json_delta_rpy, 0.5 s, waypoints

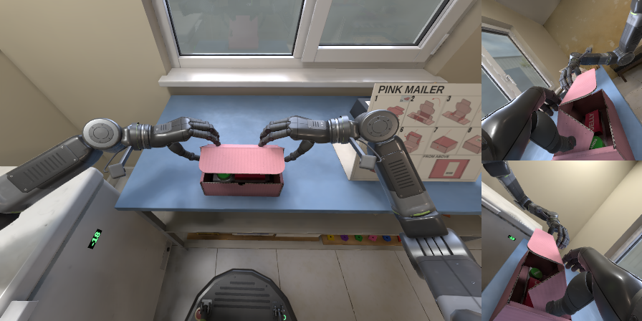R 464 -85 147, 9 55 -83, 13 82 56, 78, tips 15 1 125, 21 95 125, 4 92 125, -13 92 122, -27 93 107. L 460 108 150, 18 -60 -78, -22 74 -63, 61, tips 16 -8 125, 20 -85 125, 4 -84 125, -12 -79 121, -28 -81 109. Base. Head 2 43. Camera 147 3 493, 63 2 -78, 3 -100 0

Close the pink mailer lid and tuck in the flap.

{"right": {"position": {"x": 3.9, "y": -7.7, "z": -1.3}, "rotation": {"roll": -4.4, "pitch": 0.8, "yaw": 6.8}, "grip": 0.78, "thumb": {"thumb_x": -0.5, "thumb_y": 0.9, "thumb_z": 0.0}, "index": {"index_x": -0.2, "index_y": -4.5, "index_z": 0.6}, "middle": {"middle_x": 0.0, "middle_y": 0.3, "middle_z": 0.0}, "ring": {"ring_x": 0.0, "ring_y": -0.3, "ring_z": 0.0}, "little": {"little_x": 0.0, "little_y": -0.3, "little_z": 0.4}}, "left": {"position": {"x": -7.9, "y": 9.0, "z": 50.6}, "rotation": {"roll": 1.2, "pitch": 1.5, "yaw": 2.3}, "grip": 0.75, "thumb": {"thumb_x": -0.6, "thumb_y": 6.8, "thumb_z": 0.0}, "index": {"index_x": 0.9, "index_y": -7.2, "index_z": 0.0}, "middle": {"middle_x": 0.0, "middle_y": -8.8, "middle_z": 0.0}, "ring": {"ring_x": 0.0, "ring_y": -14.6, "ring_z": 0.0}, "little": {"little_x": -0.2, "little_y": -13.3, "little_z": -1.8}}, "base": {"forward": 0.0, "left": 0.1, "turn_left": 0.0}}
